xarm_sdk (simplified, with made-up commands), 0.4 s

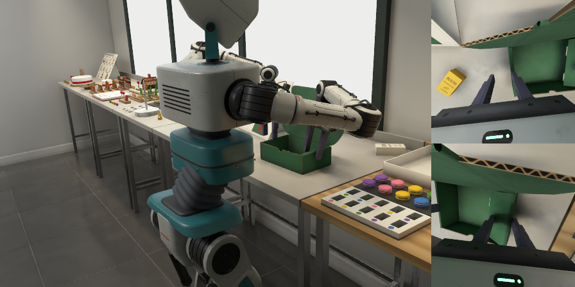R 476 -21 66, 0 26 -97, 1 -97 -26, 51. L 473 221 89, 0 3 -100, 2 -100 -3, 49. Base. Camera -600 -1045 582, 51 81 -30, 83 -55 -6
right.set_servo_cartesian([475.6, -21.1, 65.6, -165.2, -0.1, 0.6])
right.set_gripper_position(337)
left.set_servo_cartesian([472.6, 221.1, 88.8, -178.1, -0.2, 0.9])
left.set_gripper_position(327)
base.move(0.0, 0.0, 0.0)

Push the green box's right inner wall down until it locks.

right.set_servo_cartesian([476.3, -17.7, 47.4, -174.5, 0.0, 0.6])
right.set_gripper_position(318)
left.set_servo_cartesian([472.5, 221.2, 78.2, -177.3, -0.1, 1.0])
left.set_gripper_position(333)
